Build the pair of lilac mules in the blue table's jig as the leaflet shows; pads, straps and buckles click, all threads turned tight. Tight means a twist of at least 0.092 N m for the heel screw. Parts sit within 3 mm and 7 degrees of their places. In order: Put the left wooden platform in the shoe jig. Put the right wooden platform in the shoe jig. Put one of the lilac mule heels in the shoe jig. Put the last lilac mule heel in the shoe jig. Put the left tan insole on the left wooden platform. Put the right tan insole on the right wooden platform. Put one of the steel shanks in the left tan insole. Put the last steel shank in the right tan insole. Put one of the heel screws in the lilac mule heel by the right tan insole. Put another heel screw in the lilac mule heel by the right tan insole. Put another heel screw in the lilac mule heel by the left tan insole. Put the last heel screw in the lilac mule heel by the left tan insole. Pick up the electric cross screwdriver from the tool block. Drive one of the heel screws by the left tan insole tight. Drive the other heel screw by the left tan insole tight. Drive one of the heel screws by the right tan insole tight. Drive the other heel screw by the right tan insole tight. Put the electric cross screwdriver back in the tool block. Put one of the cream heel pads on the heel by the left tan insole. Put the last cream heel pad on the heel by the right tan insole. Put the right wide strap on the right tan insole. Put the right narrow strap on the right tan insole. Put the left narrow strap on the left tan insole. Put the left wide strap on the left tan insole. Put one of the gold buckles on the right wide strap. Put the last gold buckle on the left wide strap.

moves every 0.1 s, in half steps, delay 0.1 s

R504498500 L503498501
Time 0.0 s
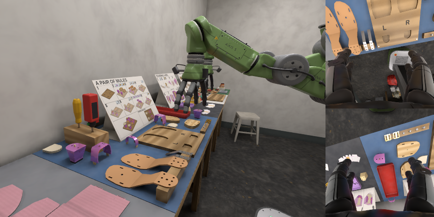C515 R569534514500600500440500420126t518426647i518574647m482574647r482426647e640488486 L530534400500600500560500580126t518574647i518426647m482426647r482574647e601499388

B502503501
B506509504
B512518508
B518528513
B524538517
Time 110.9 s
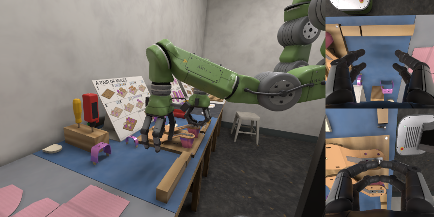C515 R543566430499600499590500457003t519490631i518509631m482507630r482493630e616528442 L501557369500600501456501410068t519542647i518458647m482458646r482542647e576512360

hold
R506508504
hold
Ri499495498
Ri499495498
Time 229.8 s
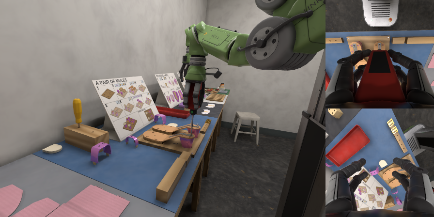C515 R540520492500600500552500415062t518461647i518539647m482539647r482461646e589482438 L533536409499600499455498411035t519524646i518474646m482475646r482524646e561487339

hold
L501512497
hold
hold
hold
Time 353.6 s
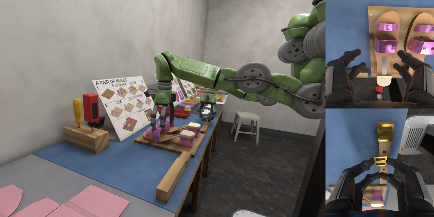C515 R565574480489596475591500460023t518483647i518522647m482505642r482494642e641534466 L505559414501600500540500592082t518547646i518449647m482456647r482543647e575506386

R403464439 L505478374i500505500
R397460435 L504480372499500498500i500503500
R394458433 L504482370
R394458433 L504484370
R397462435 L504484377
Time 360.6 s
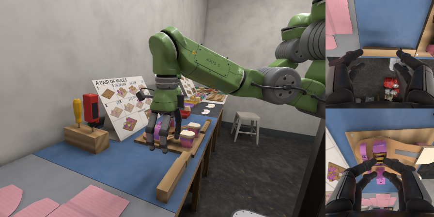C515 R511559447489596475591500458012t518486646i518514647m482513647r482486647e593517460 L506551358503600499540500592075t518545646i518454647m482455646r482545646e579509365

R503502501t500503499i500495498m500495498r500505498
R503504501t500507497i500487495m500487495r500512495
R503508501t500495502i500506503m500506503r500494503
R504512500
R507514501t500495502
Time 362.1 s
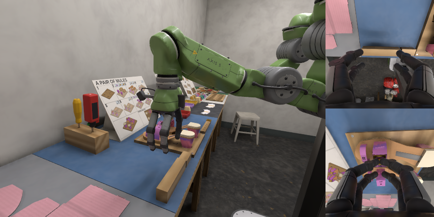C515 R511561447487596477591502458000t518492645i518507644m482512647r482488646e594519460 L506551358502600499540500592075t518545646i518454647m482455646r482545646e578509365

R507534501t501483506i500519506m500503500r500497500
R505518502t502476505i500527505m500509500r500491500
R503504501t502467504i500536504m500514500r500486500
R499496503t502461502i500541502m500515500r500485500
R502492504t501468500i500534501
R503478501t499502498i500500498
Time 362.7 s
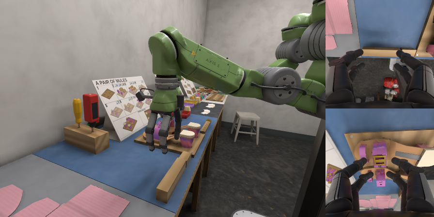C515 R511561447489596476591500458067t520458648i518541648m482526647r482474647e594518460 L506551358503600499540500592075t518545646i518454647m482455646r482545646e578509365

R508476503t499514499i500486499r500498500
R520486510t499515500i500484499
R538500524t499508500
R559510541e546520518
R575512553499500498500i500498500e532508512 Le491520500
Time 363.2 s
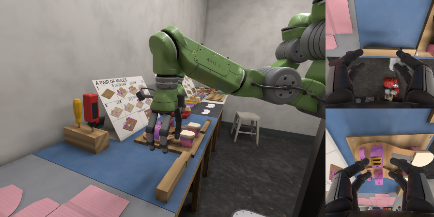C515 R516558451488596476591501458045t518470647i518531646m482529647r482471646e596518461 L506551358503600499540500592075t518545646i518454647m482455646r482545646e579509365

R589514564e571528524
R600518568
R603516569497498499500
R601518570
R601518570
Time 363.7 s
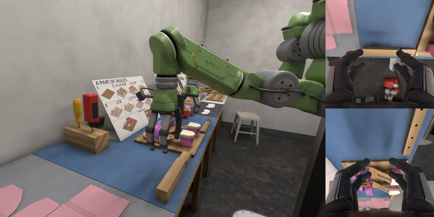C515 R539562467488596474591500458043t518470647i518529646m482529647r482471646e616526467 L506551358503600499540500592075t518545646i518454647m482455646r482545646e578511365

R602518572
R601520570500498496500
R598520569
R591522563
R579522556
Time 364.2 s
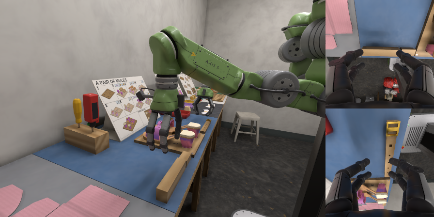C515 R564566485489596474591499459043t518470647i518529646m482529647r482471646e636529468 L506551358503600499540500592075t518545646i518454647m482455646r482545646e578511365

R558522539
R539520526
R519514513
R509506505499500498500
R503500501
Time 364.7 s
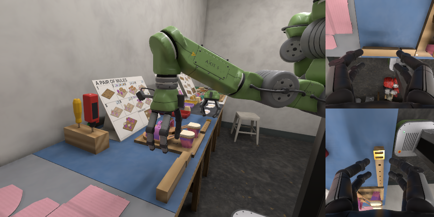C515 R575571492490596474591498459043t518470647i518529646m482529647r482471646e644529467 L506551358502600499540500592075t518545646i518454647m482455646r482545646e578512365

hold
hold
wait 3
R502500499e496506502
Re496506502
hold
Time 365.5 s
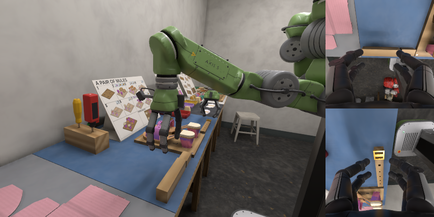C515 R575571492490596473591498459043t518470647i518529646m482529647r482471646e643529468 L506551358502600499540500592075t518545646i518454647m482455646r482545646e578512365

hold
hold
R500516500503500501500
R500530500504498503500
R500532500
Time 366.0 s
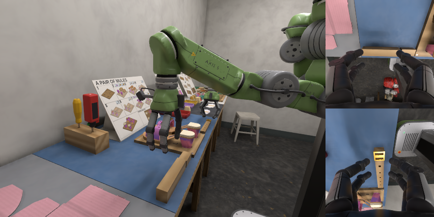C515 R575573492490596474591498459043t518470647i518529646m482529647r482471646e643531467 L506551358502600499540500592075t518545646i518454647m482455646r482545646e578512365

R500522500501500502500e505506496
R502510499
R502502499501500502500
R503500501
hold
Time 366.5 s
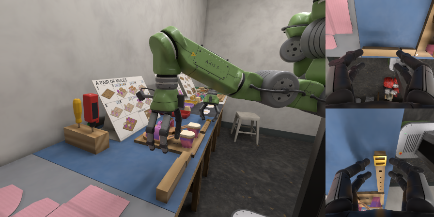C515 R574577492489596475591500460043t518470647i518529646m482529647r482471646e644533467 L506551358502600499540500592075t518545646i518454647m482455646r482545646e578512365

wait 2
R503500501t500506500i500495500m500494500r500505500
R503502501t500512500i500489500m500489500r500511500
Rt500513500i500488500m500488500r500512500
R503500501t500513500i500488500m500488500r500512500
Rt500502499i500498499m500498499r500503499
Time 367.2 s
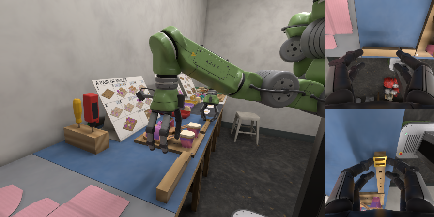C515 R575578493489596475591500460026t518480648i518522647m482519647r482481647e644533467 L506551358502600499540500592075t518545646i518454647m482455646r482545646e578512365

Rt500507496i500489495m500493496r500507496
Rt500514493i500479491m500485493r500514493
R502498499t500518492i500474489m500480491r500519491
R502490499m500486494r500514494
R499480498t500519493i500473490m500490496r500510496
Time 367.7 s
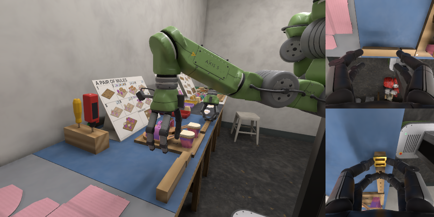C515 R575578493489596475591500460023t518482646i518521646m482505641r482494641e645533467 L506551358502600499540500592075t518545646i518454647m482455646r482545646e578512365

R490474489
R476474476i500474489m500490495
R455472455
R435470436
R422470422
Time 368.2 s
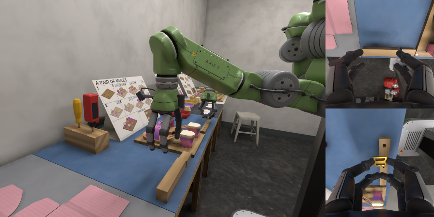C515 R568571486489596475591500460023t518482647i518521647m482505642r482494642e641531467 L506551358502600499540500592075t518545646i518454647m482455646r482545646e578512365

R416472414
R412474411
R410476412
R410476412
R410476412
